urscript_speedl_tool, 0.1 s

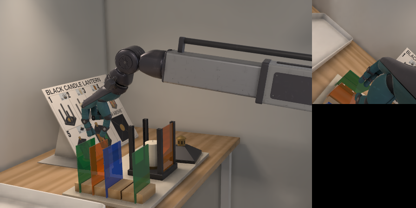R -171 294 1090, 1 100 0, -90 1 43, 21, tips 15 29 122, 23 65 123, 6 66 122, -8 31 78, -18 32 70. Camera 1256, 0 20 98, 100 2 0

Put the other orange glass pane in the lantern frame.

speedl(in_tool([-0.009, -0.021, 0.065, 0.00, 0.00, 0.00]), a=5)
rq_move(205)
set_thumb([0.000, 0.033, 0.000])
set_index([0.000, -0.017, 0.000])
set_middle([0.000, -0.033, -0.001])
set_ring([0.000, 0.000, 0.000])
set_little([0.000, 0.000, 0.000])
